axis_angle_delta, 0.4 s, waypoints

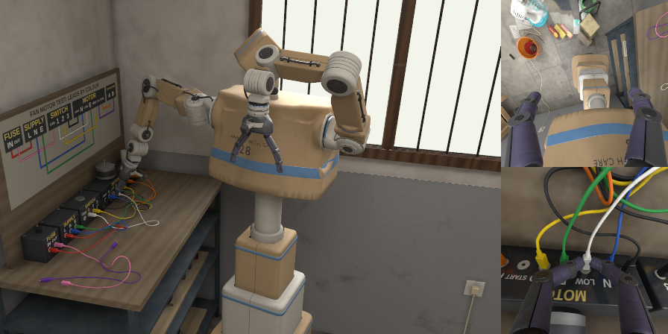R -17 -718 50, 12 -41 -91, 95 30 -1, 5, tips 0 -7 144, 0 14 146. L 275 70 452, 0 0 -100, 0 -100 0, 126, tips 0 75 146, 0 -74 147. Base. Camera 1457 618 981, -83 -40 -38, -44 90 3

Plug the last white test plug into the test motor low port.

right position: 0.4 -1.3 0.0; rotation: -0.88 -0.38 -0.28 0.5; gripper: 0.0; thumb: 0.0 3.0 -2.1; index: 0.0 -4.8 -3.6
left position: -0.1 0.2 0.0
